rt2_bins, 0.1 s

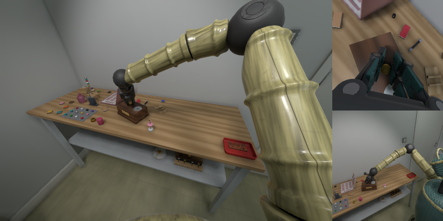R 777 214 105, 55 14 -83, 25 -97 1, 20. Head -2 35. Camera 138 -3 468, 82 -2 -57, -3 -100 0

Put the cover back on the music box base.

0 132 132 128 128 128 128 228 128 128
